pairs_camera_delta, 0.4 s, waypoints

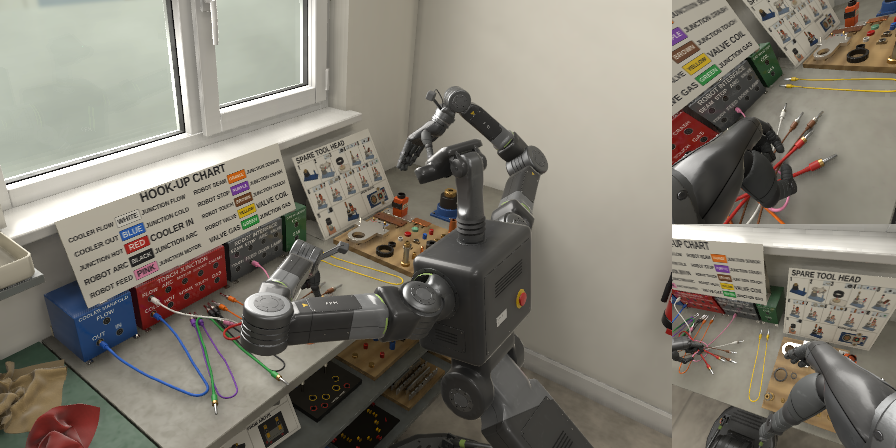R 239 -179 1716, -16 97 -16, -71 0 70, 96, tips 15 -12 123, 21 106 124, 4 106 125, -13 107 122, -28 104 102. L -58 188 1570, 19 83 53, 34 45 -83, 9, tips 18 -30 107, 18 -64 108, 6 -44 74, -10 -40 66, -21 -39 60. Base. Camera 974, 2 -88 -47

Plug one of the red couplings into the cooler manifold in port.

R: position x=+0 y=+0 z=+0 thumb thumb_x=+0 thumb_y=+0 thumb_z=+0 | L: position x=+19 y=+65 z=+36 grip=+1 thumb thumb_x=+0 thumb_y=+0 thumb_z=+0 index index_x=+0 index_y=+0 index_z=+0 middle middle_x=+0 middle_y=+0 middle_z=+0 ring ring_x=+0 ring_y=+0 ring_z=-1 little little_x=+0 little_y=+0 little_z=+0 | base forward=+0 left=+0 turn_left=+0.0
